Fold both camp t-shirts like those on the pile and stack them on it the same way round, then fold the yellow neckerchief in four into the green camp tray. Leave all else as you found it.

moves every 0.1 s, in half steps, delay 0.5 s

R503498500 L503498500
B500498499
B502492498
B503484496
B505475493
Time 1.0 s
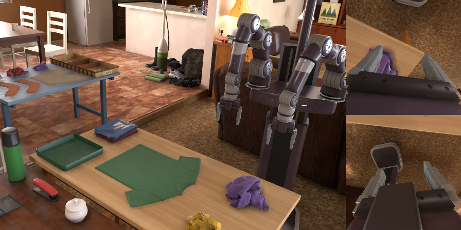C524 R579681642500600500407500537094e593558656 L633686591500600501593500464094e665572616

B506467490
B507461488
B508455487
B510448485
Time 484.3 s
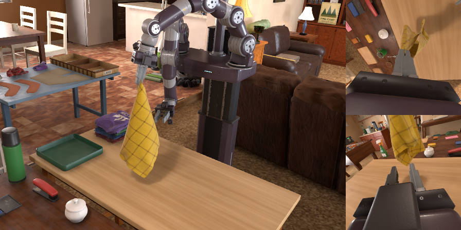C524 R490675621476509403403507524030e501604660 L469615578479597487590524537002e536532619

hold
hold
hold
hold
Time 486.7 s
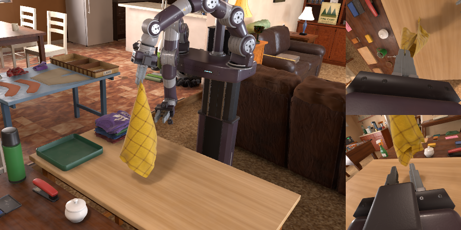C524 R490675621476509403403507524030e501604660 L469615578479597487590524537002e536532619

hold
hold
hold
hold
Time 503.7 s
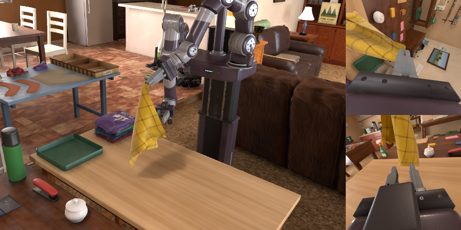C524 R490675621476509403403507524030e501604660 L480612572431553450457415468002e554526626

L501498504489508496500
L501496504486508495500
L500496503486508495500
L500496503485510494500
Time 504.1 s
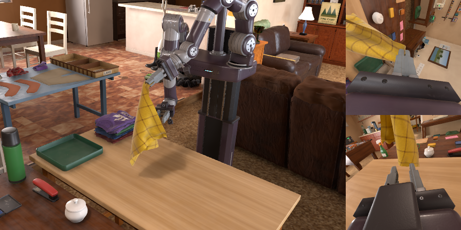C524 R490675621476509403403507524030e501604660 L480612573431552451455415473002e554527626

L500496503482510493500
L500496503482510493500
L501498504481512492500
L501498504480512493500
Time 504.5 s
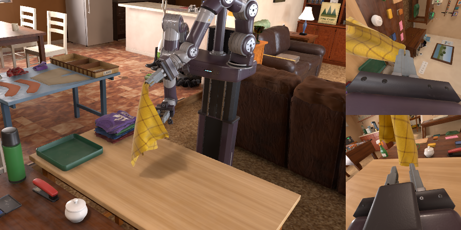C524 R490675621476509403403507524030e501604660 L480612573430551450451415482002e554527626

L500496503480512493500
L500496503478512491500
L500496503478512491500
L498496504478512491500
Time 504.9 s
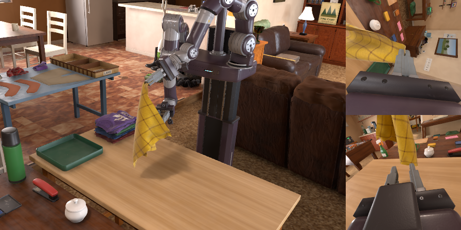C524 R490675621476509403403507524030e501604660 L479612573429548449446416496002e554527626

L498496504476512491500
L499496506476512491500
L501496504478510491500
L500496503478510491500
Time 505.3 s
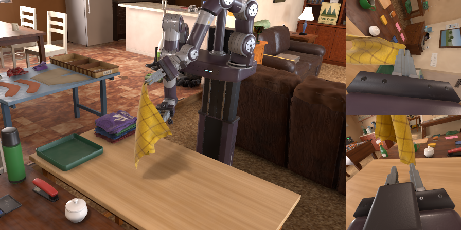C524 R490675621476509403403507524030e501604660 L479611573427545449441421515002e553528626

L500496503477512493500
L498496504477512493500
L500496503478510491500
L501496504478508491500
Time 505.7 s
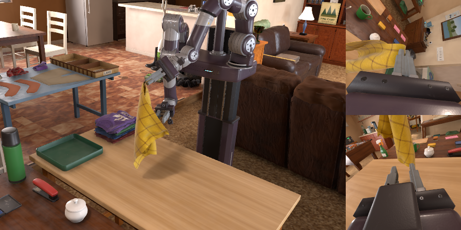C524 R490675621476509403403507524030e501604660 L478611574425542448437429533002e553529626

L501498504478508491500
L498496504481508492500
L498496504482508493500
L500496503482508493500
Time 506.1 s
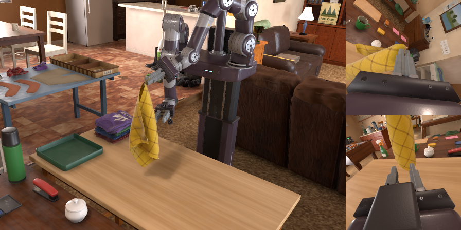C524 R490675621476509403403507524030e501604660 L478610574424538448437441550002e553530626

L500498503484506495500
L501498504486506495500
L501498504486506495500
L501498502489504496500
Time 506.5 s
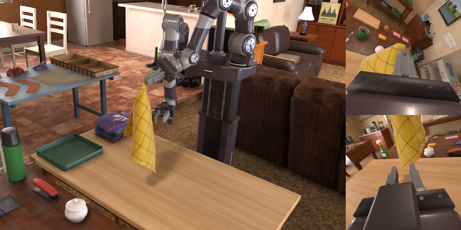C524 R490675621476509403403507524030e501604660 L477610574423535447436454562002e552531626

L501498502492502496500
L502498503492502496500
L501498504493502498500
L500498503496502498500
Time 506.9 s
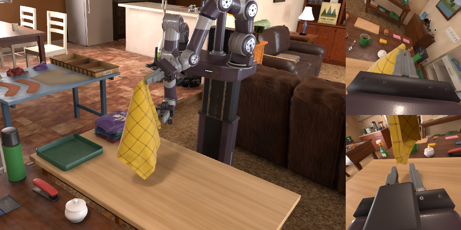C524 R490675621476509403403507524030e501604660 L477610575422532447438465570002e552532626

L501496502497502500500
hold
hold
hold
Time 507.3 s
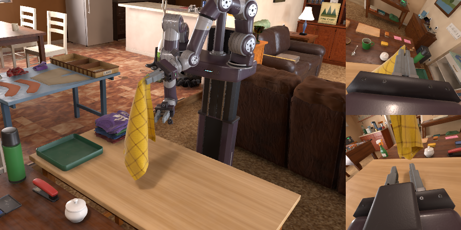C524 R490675621476509403403507524030e501604660 L477610575422531446438472574002e552532626

hold
hold
hold
hold
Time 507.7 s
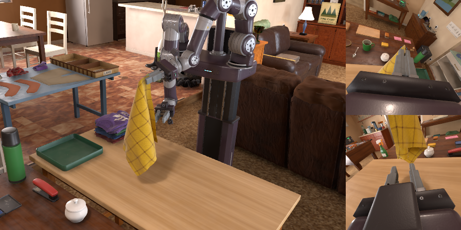C524 R490675621476509403403507524030e501604660 L477610575421531447439474575002e552532625

hold
hold
hold
hold
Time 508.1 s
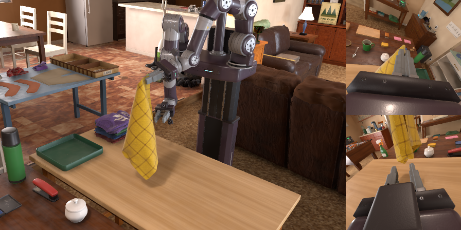C524 R490675621476509403403507524030e501604660 L477610575421531447439474575002e552532625

hold
hold
hold
hold
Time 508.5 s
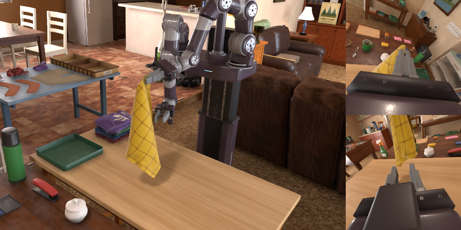C524 R490675621476509403403507524030e501604660 L477610575421531447439474575002e552532625

hold
hold
hold
hold
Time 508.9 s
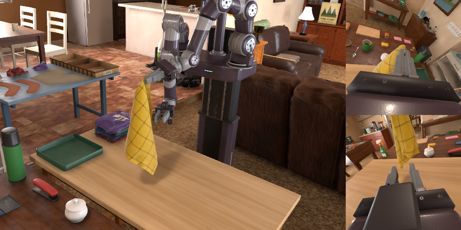C524 R490675621476509403403507524030e501604660 L477610575421531447439474575002e552532625

hold
hold
hold
hold
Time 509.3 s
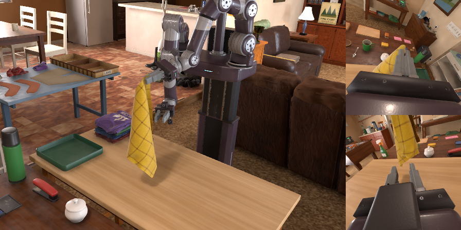C524 R490675621476509403403507524030e501604660 L477610575421531447439474575002e552532625

hold
hold
hold
hold
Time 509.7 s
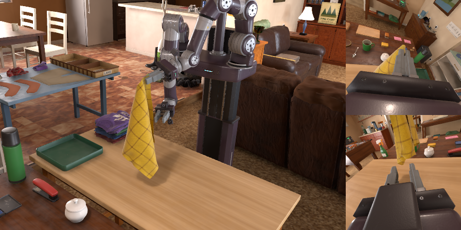C524 R490675621476509403403507524030e501604660 L477610575421531447439474575002e552532625

hold
hold
hold
hold
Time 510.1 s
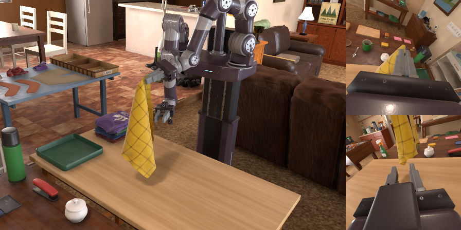C524 R490675621476509403403507524030e501604660 L477610575421531447439474575002e552532625

hold
hold
hold
hold
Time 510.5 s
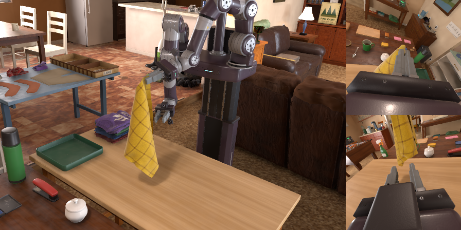C524 R490675621476509403403507524030e501604660 L477610575421531447439474575002e552532625

hold
hold
hold
hold
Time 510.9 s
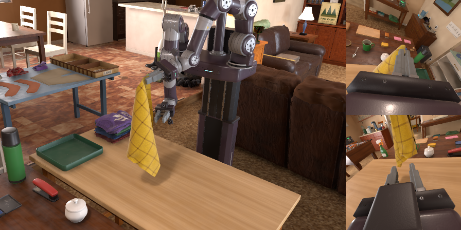C524 R490675621476509403403507524030e501604660 L477610575421531447439474575002e552532625

hold
hold
hold
hold
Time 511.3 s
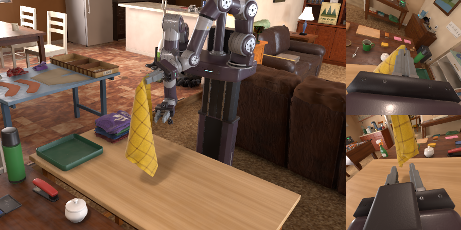C524 R490675621476509403403507524030e501604660 L477610575421531447439474575002e552532625

hold
hold
hold
hold
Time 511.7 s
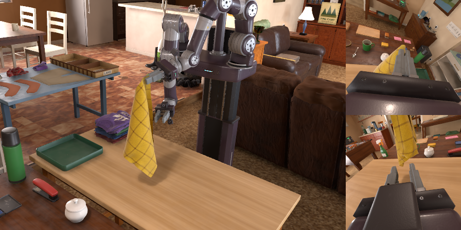C524 R490675621476509403403507524030e501604660 L477610575421531447439474575002e552532625

hold
hold
hold
hold
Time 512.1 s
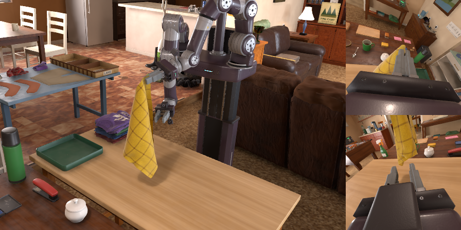C524 R490675621476509403403507524030e501604660 L477610575421531447439474575002e552532625

hold
hold
hold
hold
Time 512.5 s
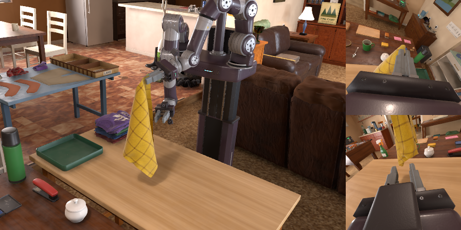C524 R490675621476509403403507524030e501604660 L477610575421531447439474575002e552532625

hold
hold
hold
hold
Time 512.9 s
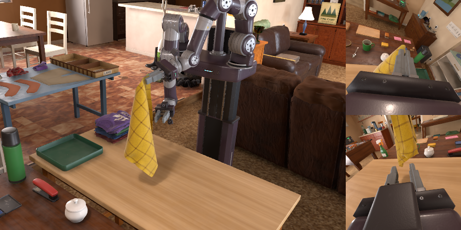C524 R490675621476509403403507524030e501604660 L477610575421531447439474575002e552532625

hold
hold
R484498495502490499500
R466496488503480500500
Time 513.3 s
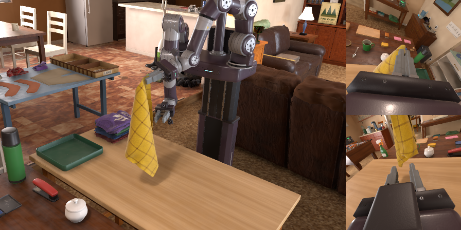C524 R490675621476509403403507524030e501604660 L477610575421531447439474575002e552532625

R458494487504476502500 L498500504499500498500
R460494490505474504500 L498500504
R462492489504474505500
R463492488504474505500
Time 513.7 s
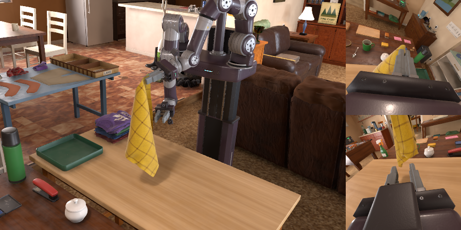C524 R490675620478509403403507523030e501604660 L477609575421530447439474575002e552532625

R465494487505474504500
R465496487505474504500
R464494485505474504500
R465494487505474504500
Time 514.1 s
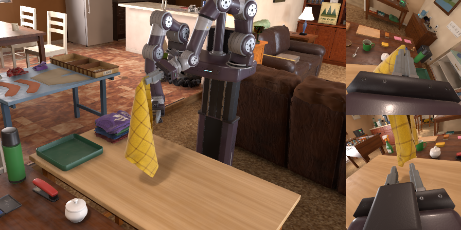C524 R479674617496512401400504504030e476599668 L476610575421531447439475575002e552532626

R466494485504474502500
R468494484504474502500
R471496485504476502500
R469496486502476503500
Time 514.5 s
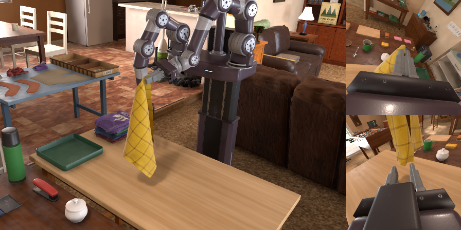C524 R471673614515516402401501485030e465596673 L477610575421531447439475575002e552532626

R471494485503476500500
R471494485503476500500
R472494486502476503500
R472494486502474503500
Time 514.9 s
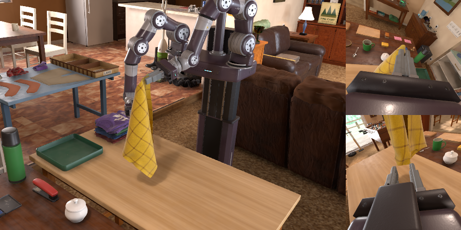C524 R464672611531519407405500469030e460595673 L477610575421531446439475575002e552532626

R472494483504476502500
R475496484504478502500
R486496491501486502500
hold
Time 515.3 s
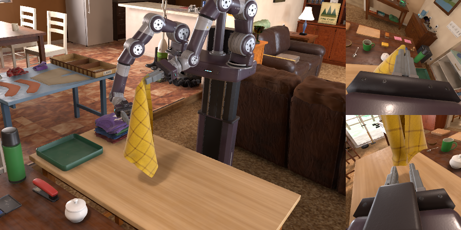C524 R457672607547521414412500452030e455597672 L477610575421531446439475575002e552532626

hold
hold
hold
hold
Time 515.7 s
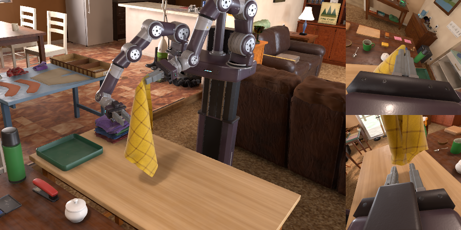C524 R451671604561524425422500437030e452603670 L477610575421531446439475575002e552532626

R504498499
hold
hold
hold
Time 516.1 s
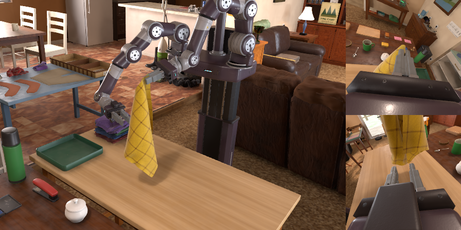C524 R451670604562523425423500437030e452604669 L477610575421531446439475575002e552532626

hold
hold
hold
hold
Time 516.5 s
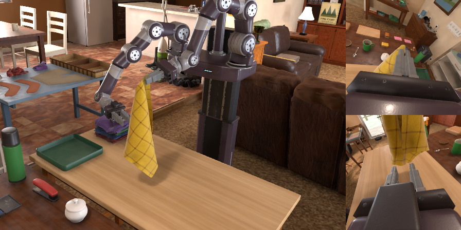C524 R451671603562523425423500437030e452604669 L477610575421531446439475575002e552532626

hold
L503498500501500502500
hold
L503498500501500502500
L504498502504498502500
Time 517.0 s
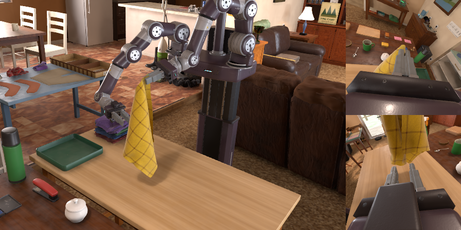C524 R451671603562523425423500437030e452603669 L477610575421531446439475575002e552532626

L504498502504498502500
L503498500504498502500
L503498500507498502500
L503498500507498502500
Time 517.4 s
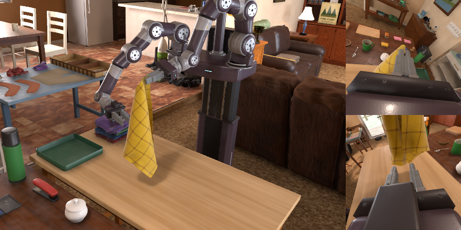C524 R451671603562523425423500437030e452603669 L477610575421531447439474575002e552532626

L504498502507498502500
L504498502508498504500
L503498500508498504500
L503496500508498504500
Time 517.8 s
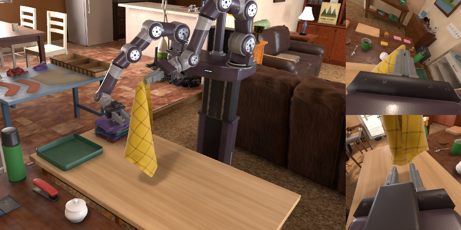C524 R451671603562523425423500437030e452603669 L477610575422531446438471573002e552532626

L503496500508496504500
L503498500508496504500
L504498502509496506500
L504498502511496504500
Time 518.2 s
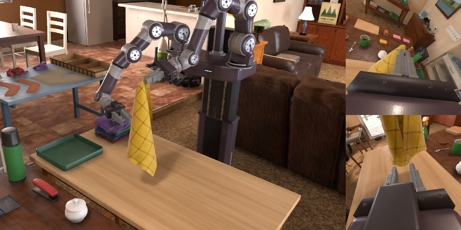C524 R451671603562523425423500437030e452603669 L477610575422533447438465570002e552531626

L503498500510496503500
L503498500508498504500
L503498500509498506500
L503498500509496506500
